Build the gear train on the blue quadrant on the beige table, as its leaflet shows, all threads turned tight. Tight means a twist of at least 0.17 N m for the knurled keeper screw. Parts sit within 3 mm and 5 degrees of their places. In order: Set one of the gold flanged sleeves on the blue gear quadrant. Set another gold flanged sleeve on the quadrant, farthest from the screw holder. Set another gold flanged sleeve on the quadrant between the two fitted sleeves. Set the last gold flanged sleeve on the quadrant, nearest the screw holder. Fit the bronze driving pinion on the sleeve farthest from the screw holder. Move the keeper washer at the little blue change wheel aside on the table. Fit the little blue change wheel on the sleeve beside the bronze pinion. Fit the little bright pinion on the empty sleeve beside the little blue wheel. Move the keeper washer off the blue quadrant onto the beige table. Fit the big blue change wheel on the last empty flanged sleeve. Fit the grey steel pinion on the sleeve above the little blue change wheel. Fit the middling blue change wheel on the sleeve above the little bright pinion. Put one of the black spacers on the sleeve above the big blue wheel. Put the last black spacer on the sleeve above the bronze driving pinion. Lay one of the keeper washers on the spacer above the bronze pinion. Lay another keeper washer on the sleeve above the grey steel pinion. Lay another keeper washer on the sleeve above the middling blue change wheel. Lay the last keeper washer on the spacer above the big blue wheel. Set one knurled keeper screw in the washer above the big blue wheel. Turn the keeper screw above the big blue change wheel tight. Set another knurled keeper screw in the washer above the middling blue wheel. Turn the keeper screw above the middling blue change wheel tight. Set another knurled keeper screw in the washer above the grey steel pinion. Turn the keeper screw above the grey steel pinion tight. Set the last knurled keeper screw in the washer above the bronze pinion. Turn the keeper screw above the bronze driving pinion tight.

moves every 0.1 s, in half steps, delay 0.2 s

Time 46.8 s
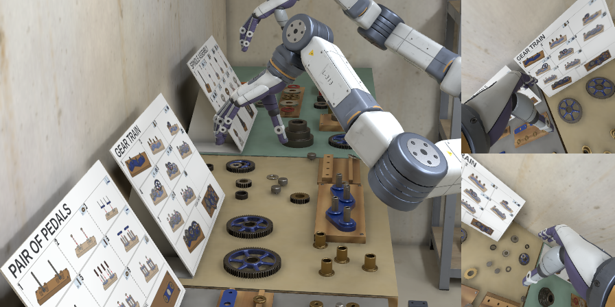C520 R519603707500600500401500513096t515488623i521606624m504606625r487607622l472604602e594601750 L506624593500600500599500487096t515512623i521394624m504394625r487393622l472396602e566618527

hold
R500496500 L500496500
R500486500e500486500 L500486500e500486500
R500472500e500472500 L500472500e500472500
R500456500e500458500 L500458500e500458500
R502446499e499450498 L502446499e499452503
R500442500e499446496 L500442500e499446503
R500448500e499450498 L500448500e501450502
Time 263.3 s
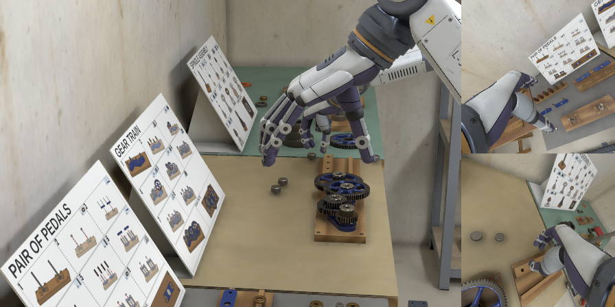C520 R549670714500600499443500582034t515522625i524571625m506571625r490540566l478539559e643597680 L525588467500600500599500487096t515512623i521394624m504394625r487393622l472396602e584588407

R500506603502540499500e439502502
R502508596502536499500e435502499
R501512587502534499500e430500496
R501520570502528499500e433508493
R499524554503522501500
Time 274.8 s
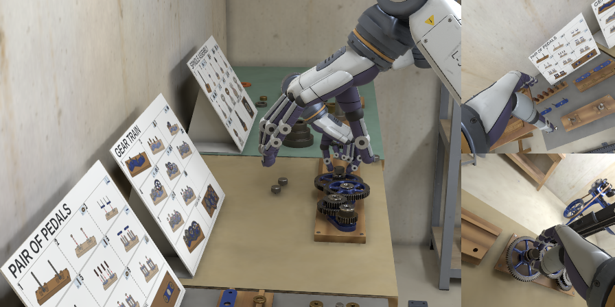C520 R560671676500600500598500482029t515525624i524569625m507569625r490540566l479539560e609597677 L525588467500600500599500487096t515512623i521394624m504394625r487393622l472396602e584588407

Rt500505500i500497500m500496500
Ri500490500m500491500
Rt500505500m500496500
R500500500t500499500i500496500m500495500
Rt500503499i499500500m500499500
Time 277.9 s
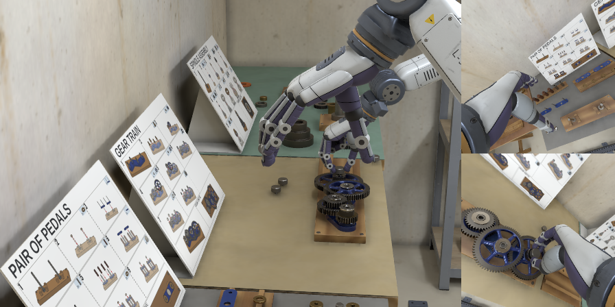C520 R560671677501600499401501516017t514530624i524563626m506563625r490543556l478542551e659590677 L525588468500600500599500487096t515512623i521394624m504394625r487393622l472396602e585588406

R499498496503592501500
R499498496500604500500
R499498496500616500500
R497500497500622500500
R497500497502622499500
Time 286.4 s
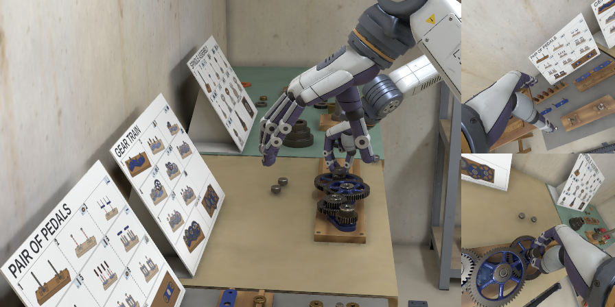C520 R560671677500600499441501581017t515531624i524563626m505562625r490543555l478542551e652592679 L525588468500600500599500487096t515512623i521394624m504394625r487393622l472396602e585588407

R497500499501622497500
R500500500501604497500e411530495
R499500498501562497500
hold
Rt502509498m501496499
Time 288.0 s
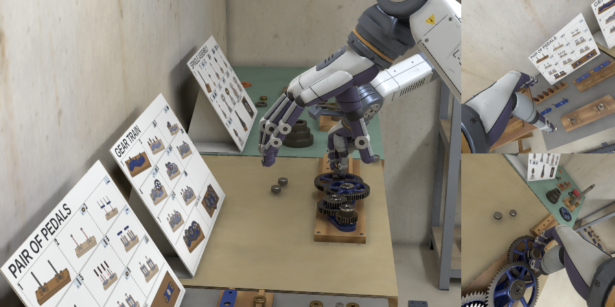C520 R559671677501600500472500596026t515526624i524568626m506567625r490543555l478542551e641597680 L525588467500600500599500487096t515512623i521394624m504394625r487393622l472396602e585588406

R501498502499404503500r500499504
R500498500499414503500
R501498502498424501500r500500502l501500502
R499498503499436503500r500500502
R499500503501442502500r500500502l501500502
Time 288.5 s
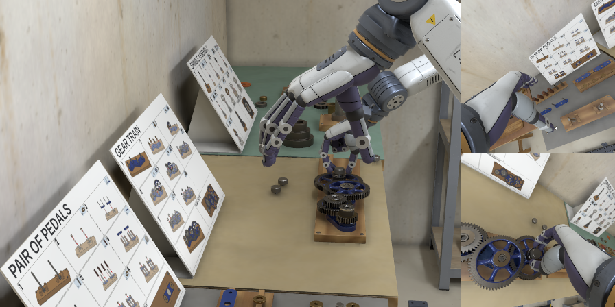C520 R560671676501600500408501540028t515525624i524569626m506568625r490541562l478539556e657589677 L525588467500600500599500487096t515512623i521394624m504394625r487393622l472396602e585588407

R498500501500444500500r500500502
R500500500500442500500r500500502l500500501
R500500500500440500500l500500501
R500500500500438500500
R499500498498436501500
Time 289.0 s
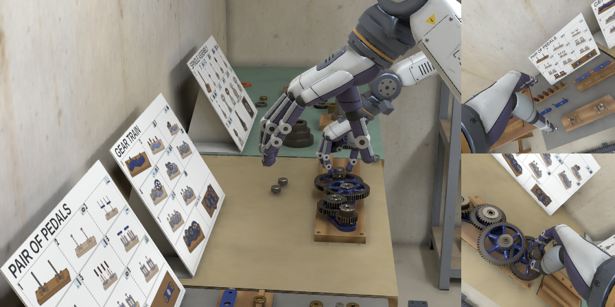C520 R560671676501600500401501490028t515525624i524569626m506568625r490540565l479539559e657587677 L525588467500600500599500487096t515512623i521394624m504394625r487393622l472396602e585588407

R499500498498422501500
R499500498500400500500
R499502498500384500500
R498502501500380500500
R498502501500378500500
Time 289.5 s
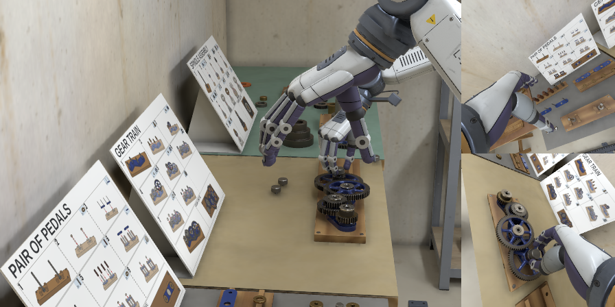C520 R560671676500600500426500433028t515525624i524569626m506568625r490541566l479539560e649593679 L525588467500600500599500487096t515512623i521394624m504394625r487393622l472396602e585588407

R500502500500378500500e399534497
R500502500500378500500
R501500502502380499500
R501502502504380499500
R501502502504380499500
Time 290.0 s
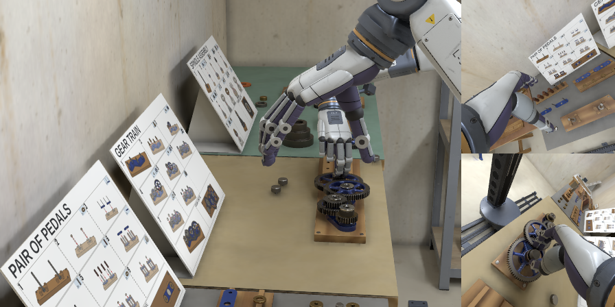C520 R560671676499600499518499402028t515525624i524569626m506568625r490541566l479539560e626602680 L525588468500600500599500487096t515512623i521394624m504394625r487393622l472396602e585588407

R498502501502378499500e448502487
R498500501502380499500
R498500501502410499500
R501500502504454499500
R501500502502488499500
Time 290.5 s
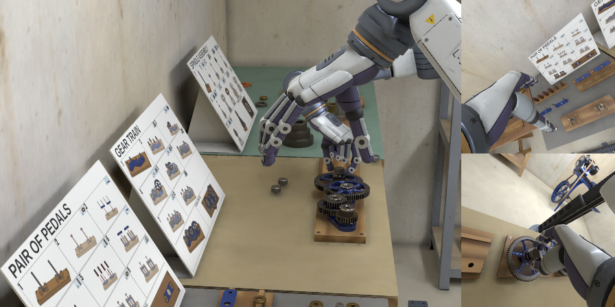C520 R559671676499600499593500464028t515525624i524569626m506568625r490541566l479539560e612604677 L525588468500600500599500487096t515512623i521394624m504394625r487393622l472396602e585588407

hold
hold
Rt500505500i500493500m500495500
hold
Rt500505500i500493499m500495500
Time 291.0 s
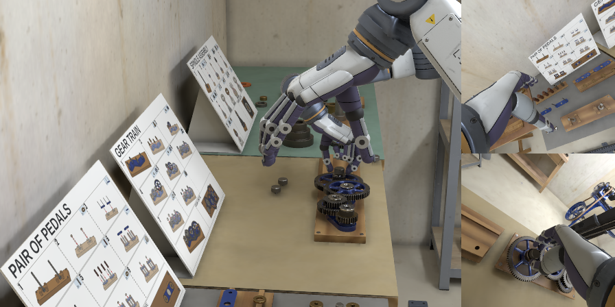C520 R560671677500600500599500483028t515525624i524569626m506568625r490541566l479539560e611604677 L525588468500600500599500487096t515512623i521394624m504394625r487393622l472396602e585588407

Rt500499500i500495499m500495500
Rt500504499m500499499
Rt501509498i499495499m500498499r500500498l500500498
Rt501513496i499494498m500497498r500500497l501500497
Rr500500497
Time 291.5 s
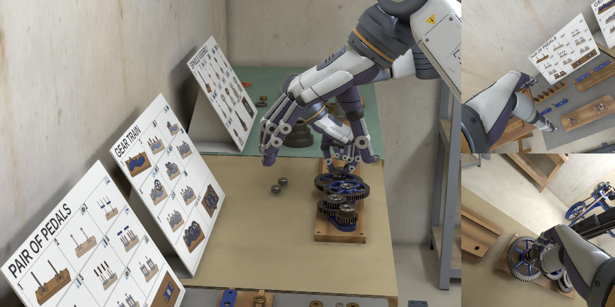C520 R560671676500600500598500483019t515528625i524562626m506562625r490541566l479539560e611604677 L525588468500600500599500487096t515512623i521394624m504394625r487393622l472396602e585588407

R500500500500514500500t501512497i499493498m500495498r500500497l501501497
R502500499500554500500t501509498i499494498m500497499r500500497
R502500499500594500500t501508498r500500497l500500498
R502500499500616500500i498495499r500500497l500500498
R502500499500622500500t502510498i498495499l500500498
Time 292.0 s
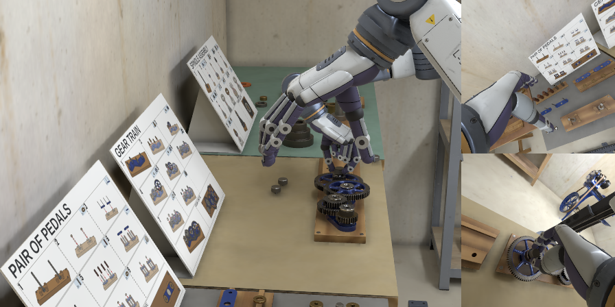C520 R560671676500600500592500462017t514529624i525561625m506562625r490540561l479540555e611604677 L525588467500600500599500487096t515512623i521394624m504394625r487393622l472396602e585588407

R502500499500620500500t502512497m500497499r500501497l500501498e563482515
R502500499500622500500t503513497i499494498m500496499l500501498
R500500500501620502500
R502500499501622502500r499501499l500501499
R502498499499620503500i499494498
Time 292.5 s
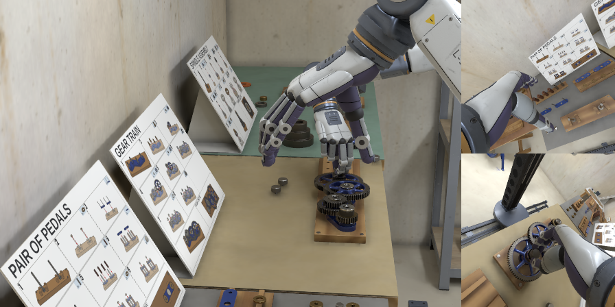C520 R560671677501600500516500401017t514529624i524561626m506562625r490541557l478541552e623602679 L525588468500600500599500487096t515512623i521394624m504394625r487393622l472396602e585588406

R502498499499620503500r500502499
R502498499501620502500
R501498497501614502500
R501498497501596502500
R501498497501576502500
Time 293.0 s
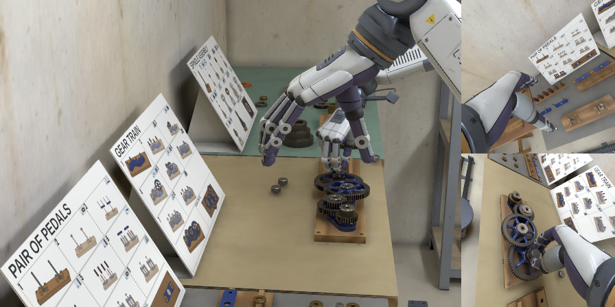C520 R560671677501600500425501434017t514530624i524562626m506562625r490543556l478542551e647594679 L525588468500600500599500487096t515512623i521394624m504394625r487393622l472396602e585588407

R501498497500562500500
R501498497502560499500
R501498497503558501500
R501498497501554502500e509494496
R501498497501552502500
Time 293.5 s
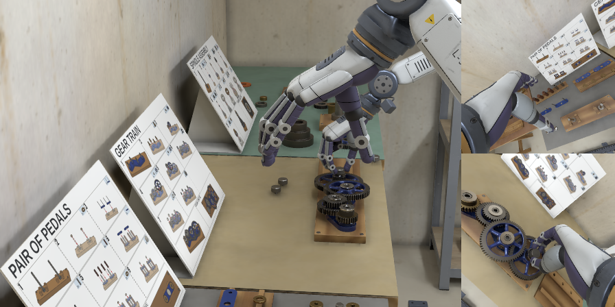C520 R560671677501600500400501491017t515530624i525562626m506562625r490543556l478542551e656586677 L525588468500600500599500487096t515512623i521394624m504394625r487393622l472396602e585588407

R499498498500554500500
R499498498502562499500e503524503
R499498498502574499500t504511497i498492498m500494497
R499498498503582501500e480538510
R499500498500596500500
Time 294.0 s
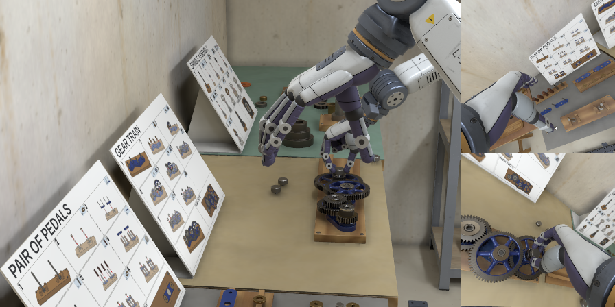C520 R560671676501600500408501538017t515531624i525562626m506563626r490543556l478542551e657587677 L525588468500600500599500487096t515512623i521394624m504394625r487393622l472396602e585588407

R497500499500610500500
R497500499502618499500
R497500499502622499500
R500500500501622497500
R500500500501616497500
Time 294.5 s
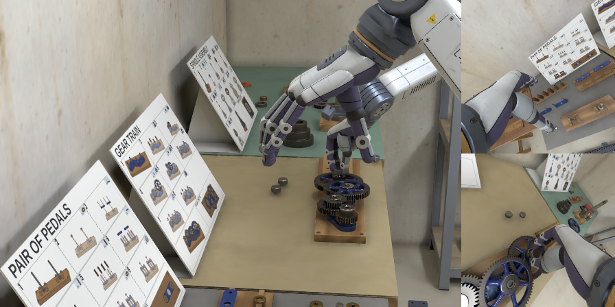C520 R560671677499600500470500595017t516530624i524562626m506562625r490543556l478542551e644595680 L525588468500600500599500487096t515512623i521394624m504394625r487393622l472396602e585587406

R499500498501580497500
R499500498501536497500
hold
hold
Rt501512497m500496499
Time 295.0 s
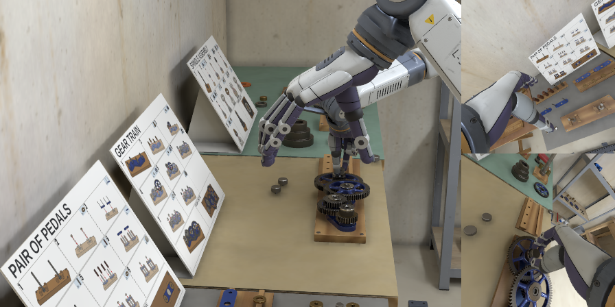C520 R560671677500600500535500594017t516530624i524562626m506562625r490543556l478542551e626602680 L525588468500600500599500487096t515512623i521394624m504394625r487393622l472396602e585587406

Rt501507498i499496498m500498499
R500500500500498500500t500501500i500499500m500499500
R500500500500476500500t500498500i500502500m500502500
R500500500500436500500t500496500i500504500m500504500
R500500500500402500500t500494500i500508500m500506500r500499502l500499501
R502498499500386500500t500496500i500506500m500505500r500498504l501498503
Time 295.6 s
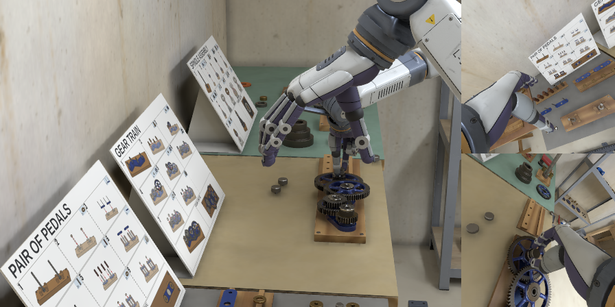C520 R559671676500600500526500597020t516528625i524564626m506564625r490543556l478542551e626602680 L525588467500600500599500487096t515512623i521394624m504394625r487393622l472396602e585587406

R504498499500380500500t499499500i500502500m500502500r500497505l501497504
R504498499498380501500r500499506l500499505e603460489
R502498499498384501500l500500504
R500498500498398501500r500500504l500500502
R501500502500410500500l500500502
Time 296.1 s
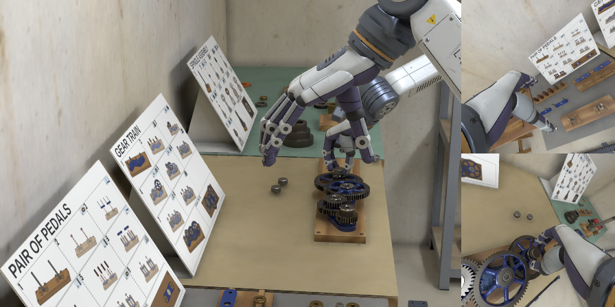C520 R560671676501600500435501576029t515524625i524569626m506569625r490540562l478539556e648593679 L525588467500600500599500487096t515512623i521394624m504394625r487393622l472396602e585587406

R501500502499420503500
R501498502499432503500r500500501l501500502
R501498502499440503500
R501500502500444500500
R499500503500444500500
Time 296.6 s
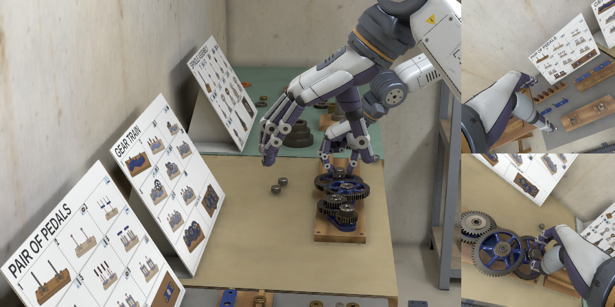C520 R560671676501600500401501517029t515525625i524569626m506569625r490540566l479539559e658587677 L525588468500600500599500487096t515512623i521394624m504394625r487393622l472396602e585588406

R498500501500440500500
R497500499500436500500
R499500498500436500500
R501502497498426501500
R500500500498406501500
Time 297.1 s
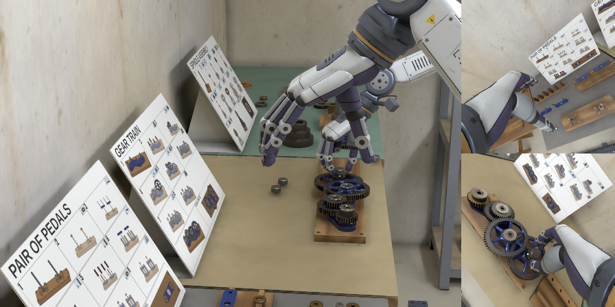C520 R560671677501600501405501468029t515525625i524569626m506569625r490540566l479539560e656588677 L525588468500600500599500487096t515512623i521394624m504394625r487393622l472396602e585588406

R499500498498388501500
R497500499500380500500
R500504500500378500500
R500502500500378500500
R500502500502378499500e397530494
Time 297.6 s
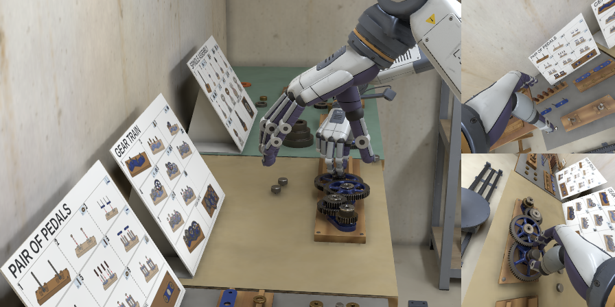C520 R560671676500600500462500408029t515525625i524569626m506569625r490540566l479539560e642596680 L525588468500600500599500487096t515512623i521394624m504394625r487393622l472396602e585588406

R500500500502378499500
R499500503502378499500
R501502502501378497500
R500502500504378499500e442502488
R500502500504378499500
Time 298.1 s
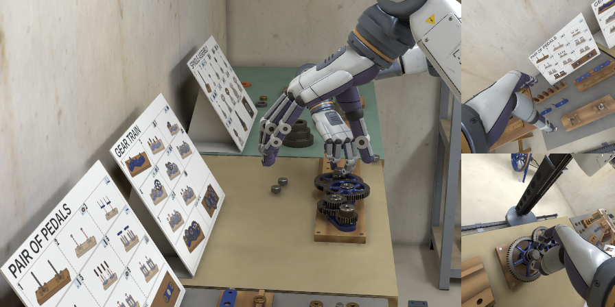C520 R560671676499600499559500419029t515525625i524569626m506569625r490540566l479539560e619603679 L525588468500600500599500487096t515512623i521394624m504394625r487393622l472396602e585587406

R499500503502398499500
R501500502502442499500
hold
hold
hold
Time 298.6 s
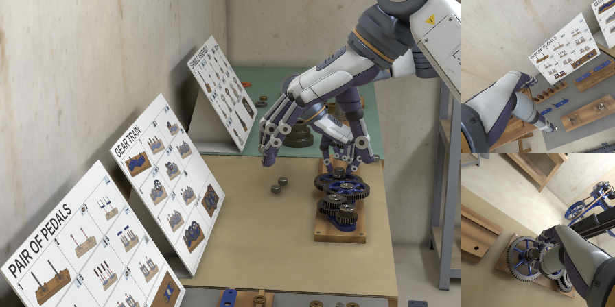C520 R560671676500600500599500483029t515525625i524569626m506569625r490540566l479539560e611603677 L525588467500600500599500487096t515512623i521394624m504394625r487393622l472396602e585588407

Rt500505500i499493500m500495500
hold
Rt500505500i500493499m500495500
R500500500t500500499i500496499m500495500
Rt500502499m500499500
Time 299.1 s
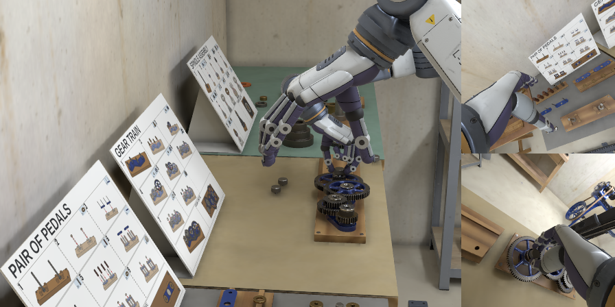C520 R560671676500600500598500483021t515528625i523563626m506564625r490540566l479539560e611603677 L525588467500600500599500487096t515512623i521394624m504394625r487393622l472396602e585588407

Rt500507498i499496499m500499499r500500499l500500499
Rt501512497i499495498m500498498r500500497l500500497
Rt501513497i499494498m500496498
R500500500500504500500r500500497l501500497
R500498500500540500500r500500497
R502500499500584500500t501509498m500497499l501501498
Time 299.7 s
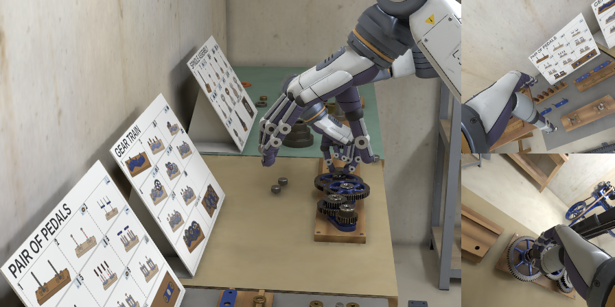C520 R560672677500600500598500483017t515529624i524562625m506562625r491540563l479539557e611603677 L525588468500600500599500487096t515512623i521394624m504394625r487393622l472396602e585588407

R502500499500614500500t502507499i499495499m500498500r499500497l500500498
R502500499500622500500t502508498m500498499l500500498
R502500499498620501500t502510498i499495499r500501497l500500498
R502500499498620501500t503511497i499494498m500497499l500501498e574480515
R502498499498622501500t503512497r500501498
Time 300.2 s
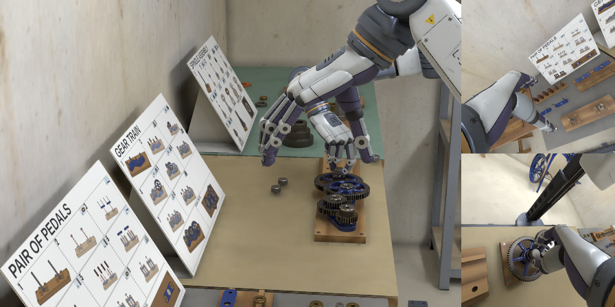C520 R560672676500600501559500419017t514529624i524561626m506562625r490540559l479540554e616604678 L525588468500600500599500487096t515512623i521394624m504394625r487393622l472396602e585588407

R502498499500622500500m500497499r499501498l500501499
R502498499501622502500l500501499
R501498497501620502500r500501499
R501498497501620502500
R501498497501620502500
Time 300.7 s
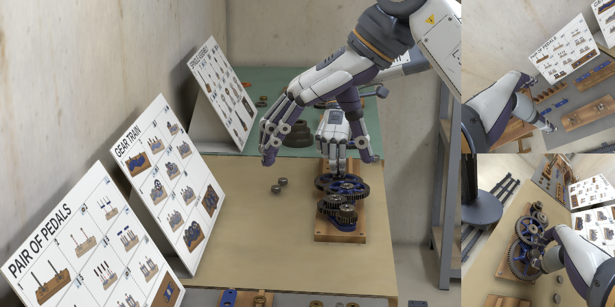C520 R560672677501600500462501407017t514530624i524561625m506562625r490542556l478541551e636598680 L525588468500600500599500487096t515512623i521394624m504394625r487393622l472396602e585588407

R502498499501604502500
R501496497501580502500
R501498497501566502500t504510497i498493498m500496498r499501500
R501498497501560502500
R501496497501558502500
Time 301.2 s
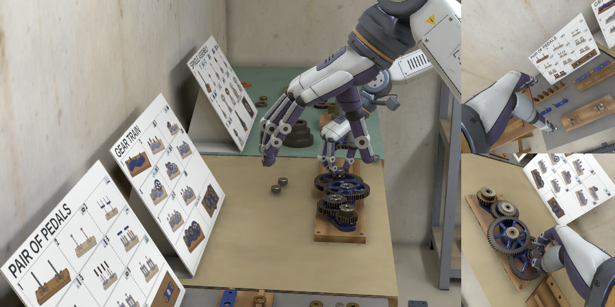C520 R560671677501600500405501468017t514530624i524562626m506563625r490542556l478541551e654590678 L525588468500600500599500487096t515512623i521394624m504394625r487393622l472396602e585588407

R501496497500556500500
R501498497500554500500e510502498
R501498497502556499500
R500498496503562501500
R501498497503572501500
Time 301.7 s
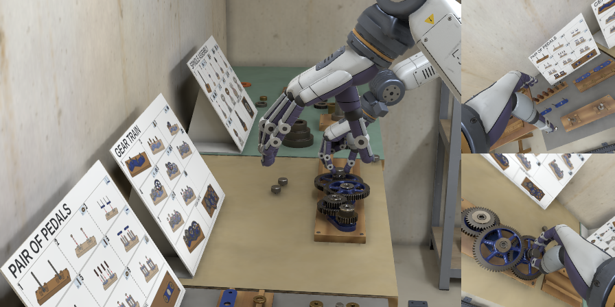C520 R560672677501600499401501515017t515530624i524562626m506563625r489543556l478541551e657585677 L525588468500600500599500487096t515512623i521394624m504394625r487393622l472396602e585588407

R499496498502580499500
R499498498502594499500
R499498498502606499500
R499498498502616499500
R499500498502620499500
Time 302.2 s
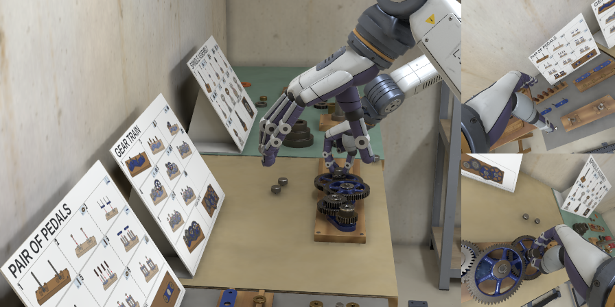C520 R560672677500600499432501574017t515530624i524563626m506563625r489543556l478541551e653590678 L525588468500600500599500487096t515512623i521394624m504394625r487393622l472396602e585587406

R499500498502622499500
R499500498501622497500e394542497
R499498498501590497500
R499498498501544497500
hold
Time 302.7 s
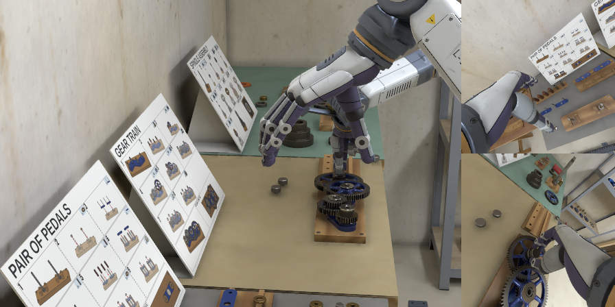C520 R560672676499600499525501597017t516530624i524562626m506562624r489543556l478541551e631601680 L525588467500600500599500487096t515512623i521394624m504394625r487393622l472396602e585587406

Rt503509498m500497499
Rt502506499i499493498m500498500
Rt501504499i499495499m500499500
R500500500500498500500t500501500i500499500
R500500500500482500500t500499500i500502500m500501500
R500500500500444500500t500497500i500503500m500504500
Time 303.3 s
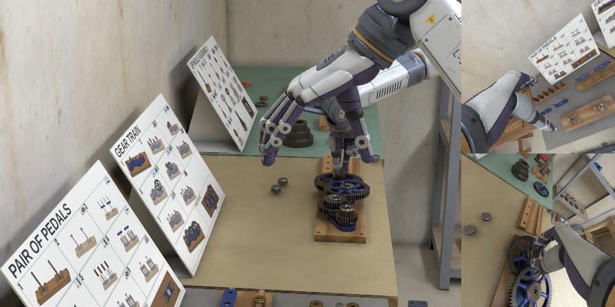C520 R560672676500600500535500594018t516529624i524563626m506563625r489543556l478541551e626602680 L525588468500600500599500487096t515512623i521394624m504394625r487393622l472396602e585587406

R500500500500408500500t500496500i500504500m500504500
R502498499500386500500t500498500
R502496499500380500500t500499500i500504500m500502500r500499502l500499502
R502496499500378500500t500499500i500502499r500498506l500498505
R502498499500384500500m500501500r500500505l500499504e589462486
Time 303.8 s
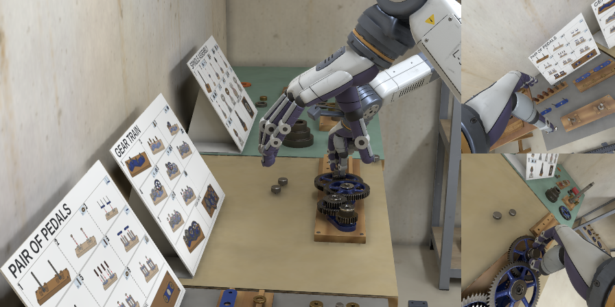C520 R559672676500600500474500597026t516526624i524567626m506567625r489543556l478541551e638598680 L525588468500600500599500487096t515512623i521394624m504394625r487393622l472396602e585588406

R502500499498396501500r500500502
R500500500499406503500m500501500r500500502l501500502
R501500502499418503500
R499498503499430503500r500500502
R499498503498442501500r500500502l500500502
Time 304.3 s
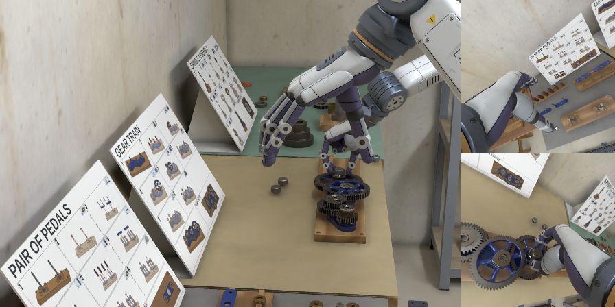C520 R560672676501600500408501540028t516525624i524569625m506569625r490541562l478540557e656589677 L525588467500600500599500487096t515512623i521394624m504394625r487393622l472396602e585587406

R499498503500444500500
R501500502501444502500r500500502
R500500500501444502500r500499501
R500500500500442500500
R500500500500438500500r500499501l501499501
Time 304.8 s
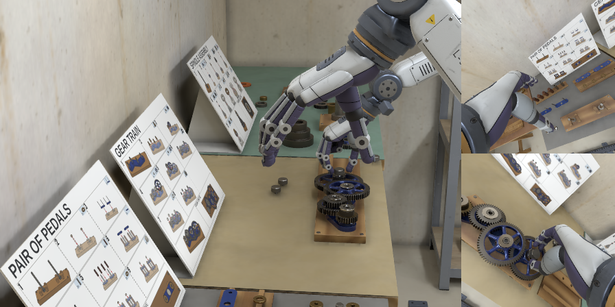C520 R560671676500600500400500492029t516525624i524569625m506569625r490541565l478540559e657586677 L525588467500600500599500487096t515512623i521394624m504394625r487393622l472396602e585587406

R499500498498434501500
R500502500500418500500
R499500498500396500500
R500502500500382500500
R498502501498378501500
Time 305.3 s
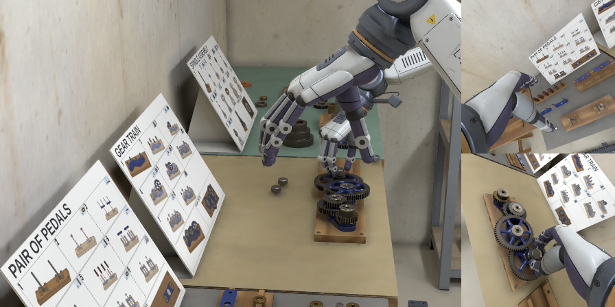C520 R560671676500600501422500438029t516525624i524569625m506569625r490540566l479539560e652591679 L525588467500600500599500487096t515512623i521394624m504394625r487393622l472396602e585587406

R498502501500378500500
R500502500502378499500
R500502500502378499500e400530490
R500500500501378497500
R501500502501380497500
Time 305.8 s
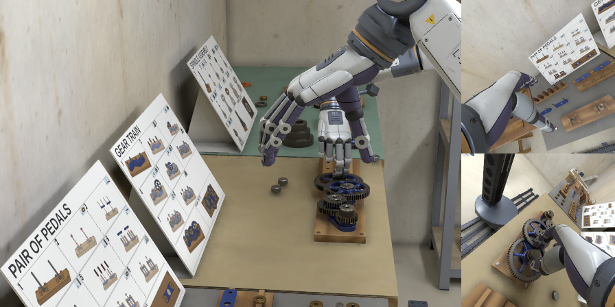C520 R560672676499600500512500401029t516525624i524569625m506569625r490540566l479539560e630601680 L525588468500600500599500487096t515512623i521394624m504394625r487393622l472396602e585587406

R501502502504378499500e439510486
R499502503504378499500
R498500501504382499500t499500500
R500500500502418499500
R500500500502462499500
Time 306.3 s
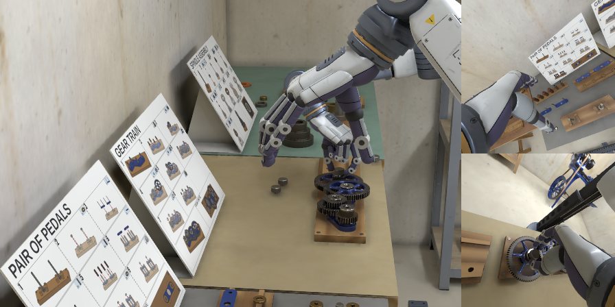C520 R560672676500600499591500458029t516525624i524569625m506569625r490540566l479539560e613604677 L525588468500600500599500487096t515512623i521394624m504394625r487393622l472396602e585587406

hold
hold
hold
Rt500505500i500490500m500490500
hold
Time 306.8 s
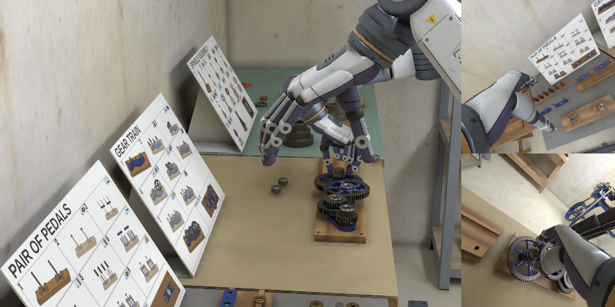C520 R560672676500600500599500483029t515525624i524569625m506569625r490540566l479539560e611605677 L525588468500600500599500487096t515512623i521394624m504394625r487393622l472396602e585587406

Ri500495500m500495500
Rm500501500
Rt501507498i499498499m500499499r500500498l500501499
Rt501511497i499496498m500496498r500500497l501500497
R500500500500520500500t501511497i499495498l501500497
R503500501500558500500t501511497i499493498m500495498r500500497l501500497e505498502
